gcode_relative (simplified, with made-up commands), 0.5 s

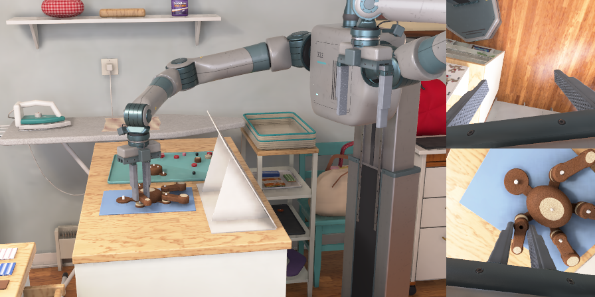R 718 -183 46, 0 0 -100, -99 -12 0, 28. L 406 456 398, 0 0 -100, 0 100 0, 128. Base. Camera 1360 1517 736, -46 -84 -29, -87 48 -1

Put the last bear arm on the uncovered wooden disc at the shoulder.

T1 G91 G1 X0.1 Y-0.3 Z-9.1 A0.0 B0.0 C0.0 S26.9
